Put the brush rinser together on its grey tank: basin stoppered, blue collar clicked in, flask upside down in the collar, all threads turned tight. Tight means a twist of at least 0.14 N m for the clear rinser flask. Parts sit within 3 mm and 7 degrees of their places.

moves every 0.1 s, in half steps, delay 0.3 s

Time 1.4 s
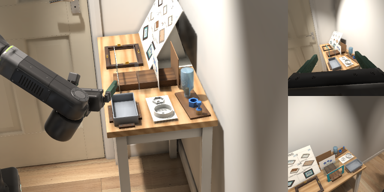C530 R458665555526507596597496474110e385588516

hold
B504499500
B515498500
B530495500
R507502502 B543493500
B552492501
B556491501
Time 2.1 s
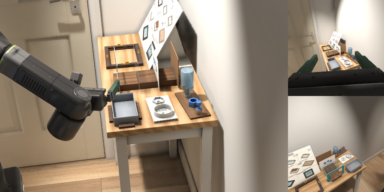C530 R463664556526507596597496474110e391588516

B555491500
B550492500
B541494500
B528496500
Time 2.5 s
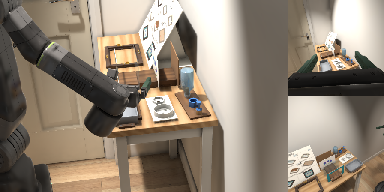C530 R488665559526507596597496475110e415588519

B514498500
hold
hold
hold
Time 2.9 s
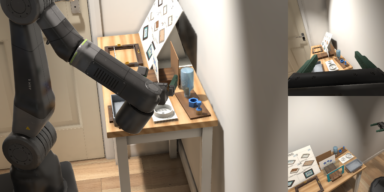C530 R502665560525507596597496475110e428588521

hold
hold
hold
R499518521500494506500
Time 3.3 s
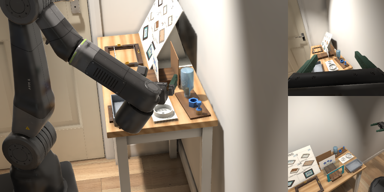C530 R501665560526507596597496475110e428588521

R501540543497488513486
R503560561486484518500
R502572572476484518484
R501578578469486516500
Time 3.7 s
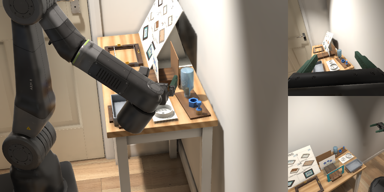C530 R501669565521509597598501479110e433589521

R503580578464488513500
R503580576463488509500
R503578576464490505500
R505578575466492503500
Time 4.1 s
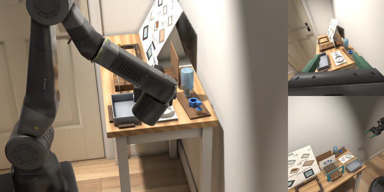C530 R502686582507532595599510489094e442591527

R506578573467492500500
R506578573468492496500
R506576573469494491500
R506576573470496489500
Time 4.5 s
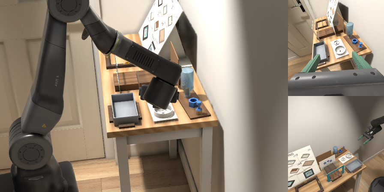C530 R504704598499555583599511494094e450595538

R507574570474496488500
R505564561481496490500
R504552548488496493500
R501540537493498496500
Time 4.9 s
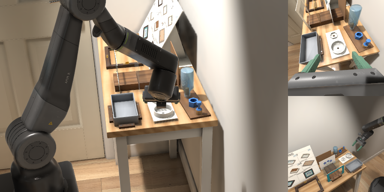C530 R506721615500572569600503497094e457601554

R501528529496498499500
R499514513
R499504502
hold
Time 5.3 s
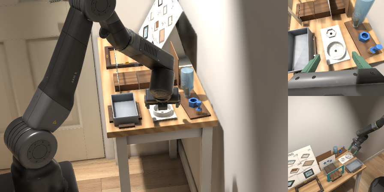C530 R506731624500577564600500500094e461606563

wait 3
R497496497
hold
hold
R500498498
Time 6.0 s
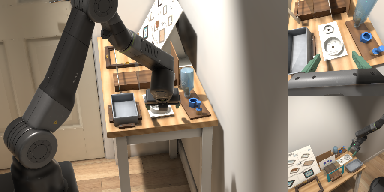C530 R506732625500577564600500500094e461607564

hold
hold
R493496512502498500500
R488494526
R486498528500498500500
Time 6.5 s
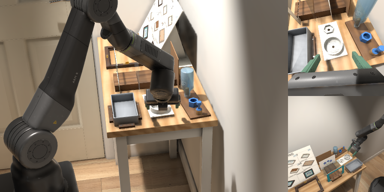C530 R506731625500577564600500500094e461606564

R489504523
R493504512500498500500
R497498503
hold
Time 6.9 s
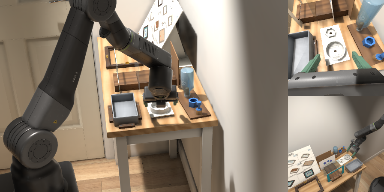C530 R504732630499577564600500501094e460607567

hold
R500512508
R499524519
R498528523500502502500
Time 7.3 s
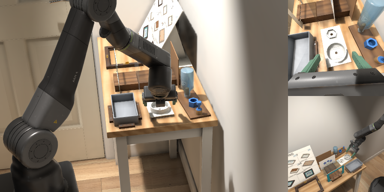C530 R504732631499577564600500502094e460607567

R499522519
R500518515
R499512511
R497506505
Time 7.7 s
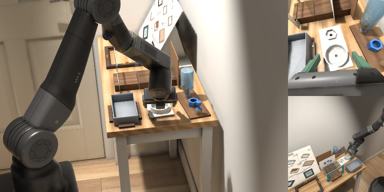C530 R504737636499577564600501501094e463612572

hold
hold
R500498498500500500466
hold
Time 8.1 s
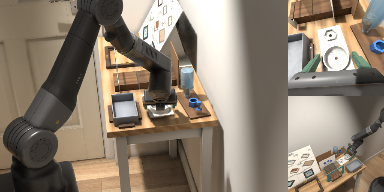C530 R504739637499577564600501501094e464613574

hold
hold
hold
hold
hold
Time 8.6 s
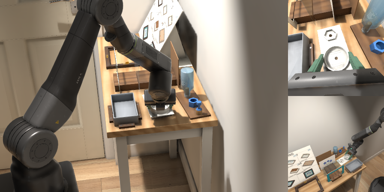C530 R504739637499577564600501501070e464613574

hold
R495476495501500498500
R486452493503500495500
R468434487509502494500
R450428482513506493500
R434432477513508493500
R424446476509506494500
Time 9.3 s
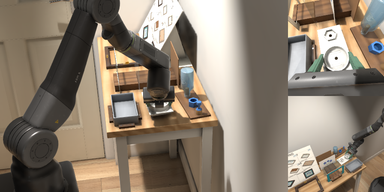C530 R502733637501575566600498501070e458607569

R417468475505504497500
R415490474502502500500
R431510478499502502500
R450524484495502503500
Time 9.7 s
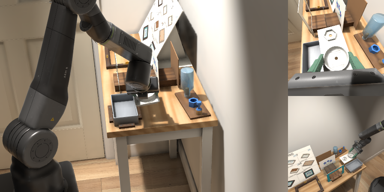C530 R487720632509570571600493495070e443597559

R468530489495500505500
R482528492495498505500
R493516496
hold
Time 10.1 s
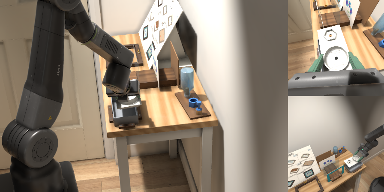C530 R473723628509572569600494493070e440596559

hold
hold
R500500498
R500506498
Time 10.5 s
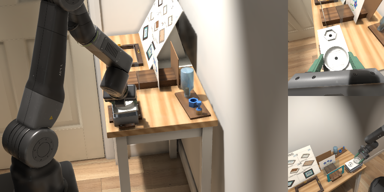C530 R472726628507573568600496494070e441596561

R500510498
R499508496500502498500
R497506495
R495504495
R494502493
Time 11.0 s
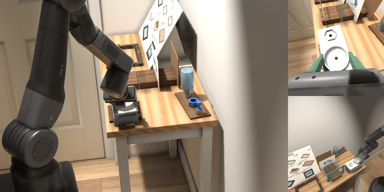C530 R472728628507573568600496494070e442597562

R494500493500500502500
R497502495497500505500
R500504498494500508500
R500504500494500508500
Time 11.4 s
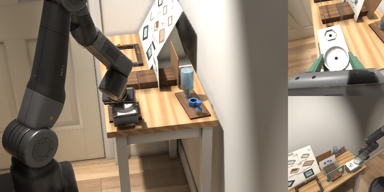C530 R471729627508573568600495493070e443597562

R502504500495500505500
R500506500
R500506502
hold
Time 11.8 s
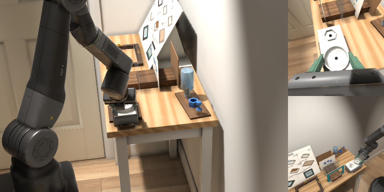C530 R471730627504576565600500493070e442598563

hold
R500498498500500500520
hold
hold
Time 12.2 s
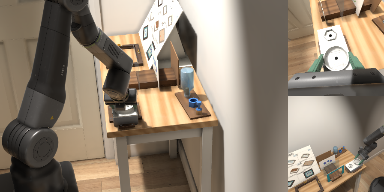C530 R471731627504577564600501493070e443599564

hold
hold
hold
hold
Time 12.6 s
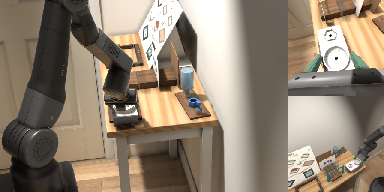C530 R471731627504577564600501493090e443599564

hold
R502476491501500498500
R508454483503502497481
R536450479503508497500
R571458478505512497460
R595468482504516499460
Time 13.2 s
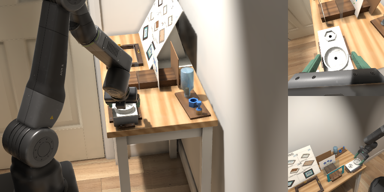C530 R472726625505576565600500493090e440596560

R604480486502516500460
R607492490500514500474
R607498492500514502500
R608502493498512500500
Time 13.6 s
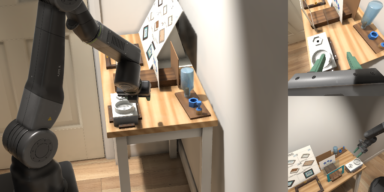C530 R491719622513574566598499482050e443595555

R606504496498512500500
R605508498498510500500
R601512501496508501500
R586516505498508499500
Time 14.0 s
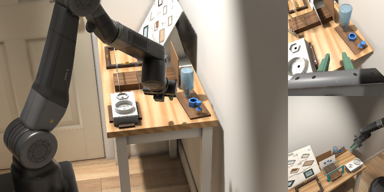C530 R515719620517575564596500473036e454600557

R566516508498506499500
R546516511
R530518513
R514512507
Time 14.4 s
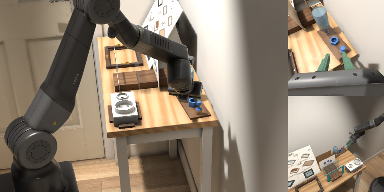C530 R534723621520577561595500468036e465608561

hold
hold
R500498498
hold
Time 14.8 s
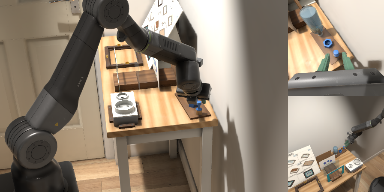C530 R539726623520577561595500468036e468611563

R501504504
R503514514
R504520517
R504520516
R503516512
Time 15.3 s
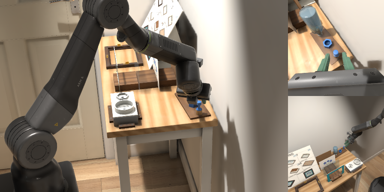C530 R539727624521577561595500468036e469612564

R503512512502502500500
R502508508
hold
hold
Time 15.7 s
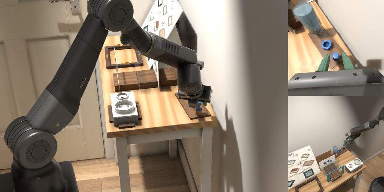C530 R540731628521577561595500468036e472615567

R498498499500500500464
R498498499
hold
hold
hold
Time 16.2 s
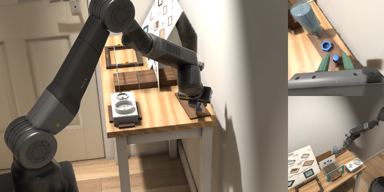C530 R541732629521576561595500467036e472616568

hold
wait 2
R500474498
R495450497
R470438497501498498500
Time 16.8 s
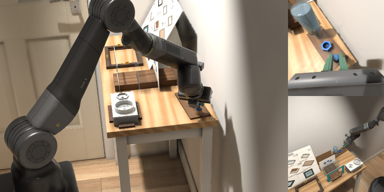C530 R541732629521576561595500467016e472616567

R446438499501496496500
R424446501499496496500
R409460500498494499500
R401470498496494501500
